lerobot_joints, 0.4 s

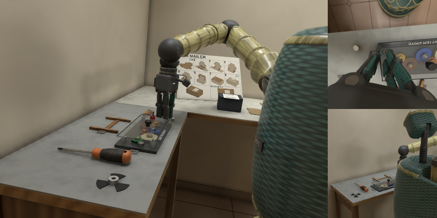R joints 151 65 35 140 -73 -76 89, 464 -289 51, 0 -1 -100, 46 89 -1, 15. Torso joints 449. Base. Camera 405 589 293, 7 -97 -25, -99 -9 9
{"j1.pos": 150.9, "j2.pos": 64.8, "j3.pos": 35.1, "j4.pos": 140.4, "j5.pos": -73.1, "j6.pos": -75.9, "j7.pos": 88.9, "grip.pos": 13, "t1.pos": 449.3, "forward.pos": 0.0, "left.pos": 0.0, "turn_left.pos": 0.0}

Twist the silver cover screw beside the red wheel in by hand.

{"j1.pos": 146.6, "j2.pos": 64.6, "j3.pos": 39.9, "j4.pos": 140.6, "j5.pos": -73.5, "j6.pos": -76.7, "j7.pos": 41.5, "grip.pos": 14, "t1.pos": 449.4, "forward.pos": 0.0, "left.pos": 0.0, "turn_left.pos": 0.0}
